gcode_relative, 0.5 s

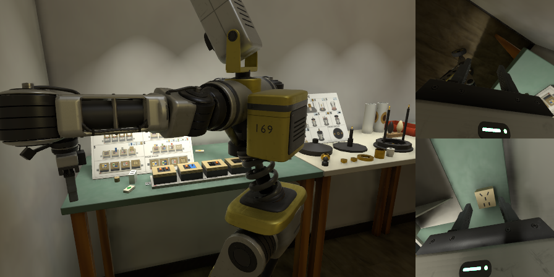R 616 -306 73, 7 10 -99, 75 -67 -1, 59. L 380 351 102, 0 0 -100, 91 -42 0, 59. Base. Camera -320 678 429, 56 -79 -26, -82 -58 -2

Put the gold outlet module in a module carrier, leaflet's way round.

T1 G91 G1 X3.4 Y1.0 Z-3.6 A-0.1 B-0.2 C0.3 S59.0
